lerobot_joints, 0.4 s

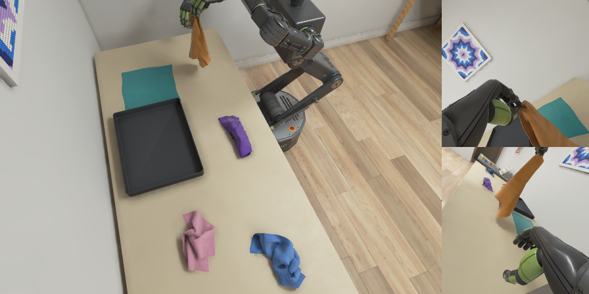R joints 108 75 -105 94 135 -55 -54, 483 -311 890, 12 23 -96, 49 83 26, 61, tips 15 9 125, 21 85 125, 4 85 125, -13 85 122, -27 87 109. L joints 125 16 -88 101 54 -89 85, 522 -21 1134, 57 -1 -82, -82 -1 -57, 0, tips 14 -47 121, 22 -57 126, 4 -54 123, -12 -52 122, -28 -54 109. Torso joints 259. Base. Camera 789 1081 1835, -17 -49 -85, -95 33 0
{"right_j1.pos": 107.5, "right_j2.pos": 75.4, "right_j3.pos": -105.1, "right_j4.pos": 93.9, "right_j5.pos": 134.7, "right_j6.pos": -55.4, "right_j7.pos": -53.8, "right_grip.pos": 63, "right_thumb_x.pos": 14.8, "right_thumb_y.pos": 9.1, "right_thumb_z.pos": 124.7, "right_index_x.pos": 20.8, "right_index_y.pos": 84.5, "right_index_z.pos": 125.4, "right_middle_x.pos": 4.0, "right_middle_y.pos": 84.8, "right_middle_z.pos": 125.3, "right_ring_x.pos": -12.7, "right_ring_y.pos": 85.4, "right_ring_z.pos": 121.5, "right_little_x.pos": -27.4, "right_little_y.pos": 87.1, "right_little_z.pos": 109.2, "left_j1.pos": 125.4, "left_j2.pos": 15.9, "left_j3.pos": -87.5, "left_j4.pos": 100.7, "left_j5.pos": 54.1, "left_j6.pos": -88.7, "left_j7.pos": 85.0, "left_grip.pos": 0, "left_thumb_x.pos": 14.1, "left_thumb_y.pos": -47.0, "left_thumb_z.pos": 121.2, "left_index_x.pos": 21.9, "left_index_y.pos": -56.7, "left_index_z.pos": 125.5, "left_middle_x.pos": 3.9, "left_middle_y.pos": -54.3, "left_middle_z.pos": 123.5, "left_ring_x.pos": -12.5, "left_ring_y.pos": -52.3, "left_ring_z.pos": 121.7, "left_little_x.pos": -28.0, "left_little_y.pos": -54.5, "left_little_z.pos": 109.3, "t1.pos": 258.7, "forward.pos": 0.0, "left.pos": 0.0, "turn_left.pos": 0.0}

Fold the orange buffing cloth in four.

{"right_j1.pos": 107.5, "right_j2.pos": 75.4, "right_j3.pos": -105.1, "right_j4.pos": 93.9, "right_j5.pos": 134.7, "right_j6.pos": -55.5, "right_j7.pos": -53.8, "right_grip.pos": 63, "right_thumb_x.pos": 14.9, "right_thumb_y.pos": 8.8, "right_thumb_z.pos": 124.7, "right_index_x.pos": 20.8, "right_index_y.pos": 84.9, "right_index_z.pos": 125.4, "right_middle_x.pos": 4.1, "right_middle_y.pos": 84.4, "right_middle_z.pos": 124.6, "right_ring_x.pos": -12.7, "right_ring_y.pos": 85.2, "right_ring_z.pos": 121.5, "right_little_x.pos": -27.6, "right_little_y.pos": 88.0, "right_little_z.pos": 109.2, "left_j1.pos": 125.4, "left_j2.pos": 15.9, "left_j3.pos": -87.5, "left_j4.pos": 100.7, "left_j5.pos": 54.1, "left_j6.pos": -88.7, "left_j7.pos": 85.0, "left_grip.pos": 0, "left_thumb_x.pos": 17.0, "left_thumb_y.pos": -57.5, "left_thumb_z.pos": 116.4, "left_index_x.pos": 20.6, "left_index_y.pos": -46.5, "left_index_z.pos": 121.4, "left_middle_x.pos": 4.0, "left_middle_y.pos": -53.5, "left_middle_z.pos": 123.2, "left_ring_x.pos": -12.5, "left_ring_y.pos": -52.5, "left_ring_z.pos": 121.7, "left_little_x.pos": -27.9, "left_little_y.pos": -55.3, "left_little_z.pos": 109.3, "t1.pos": 258.7, "forward.pos": 0.0, "left.pos": 0.2, "turn_left.pos": 0.0}
